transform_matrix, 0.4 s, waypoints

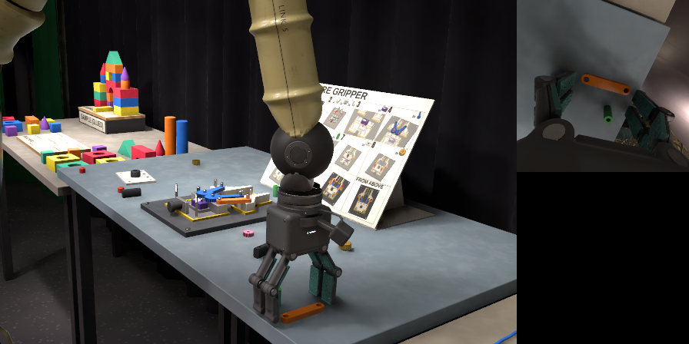R 428 -580 15, 0 0 -100, -99 10 0, 92. Base. Camera -122 -1125 408, 63 73 -25, 76 -65 2
matrix: -0.102 -0.995 0.000 0.428 -0.995 0.102 0.002 -0.580 -0.002 0.000 -1.000 0.015; gripper: 0.092
base: 0.000 0.000 0.000

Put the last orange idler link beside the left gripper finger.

matrix: -0.102 -0.995 0.001 0.429 -0.995 0.102 0.002 -0.579 -0.002 -0.001 -1.000 0.015; gripper: 0.083
